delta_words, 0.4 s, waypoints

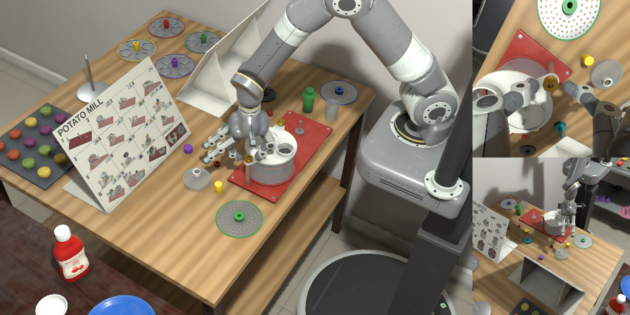R 36 1231 1199, 0 100 0, -100 0 -4, 37, tips 0 -31 176, 30 125 156, 0 29 178, -30 125 157. Camera 1373, 0 72 69, 100 0 0

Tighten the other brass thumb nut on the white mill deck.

R down 4 ccw 49 close 1t500499500i500500500m500500500r500500500
